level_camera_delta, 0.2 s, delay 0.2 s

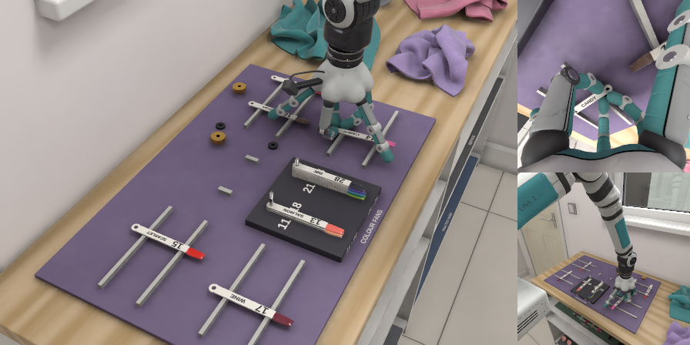R 145 697 893, 0 100 0, 53 0 85, 12, tips 0 -14 133, 113 -37 129, 7 11 134, -9 12 132, -113 -37 129. Base. Camera 713, 0 67 74, 100 -1 0

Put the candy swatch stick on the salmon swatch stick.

R499489499499500500488t500504498i493502506m499496497r501500499l507502506
